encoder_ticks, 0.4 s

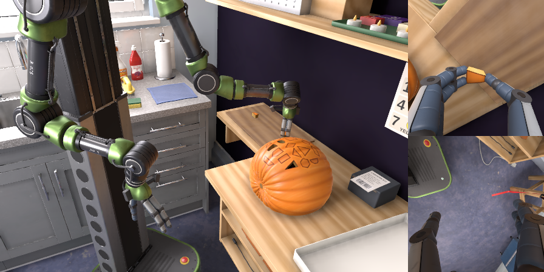R joints -7 -31 117 5 -107 16, 258 -203 67, 30 -6 -95, 94 -14 31, 126, tips 0 -75 146, 12 74 147, -12 74 147. L joints 28 16 70 -39 -73 -104, 496 517 70, 0 0 -100, -11 99 0, 29, tips 0 23 145, 12 -23 147, -12 -23 147. Torso joints 815. Base. Camera 729 -716 778, -40 76 -52, 88 47 -1
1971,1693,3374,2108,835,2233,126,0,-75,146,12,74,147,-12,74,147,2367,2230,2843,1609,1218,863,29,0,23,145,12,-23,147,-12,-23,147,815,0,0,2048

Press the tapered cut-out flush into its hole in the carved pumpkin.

1971,1693,3374,2108,835,2233,126,0,-75,146,12,74,147,-12,74,147,2338,2182,2930,1584,1101,980,14,0,14,143,12,-17,145,-12,-16,145,815,0,0,2048
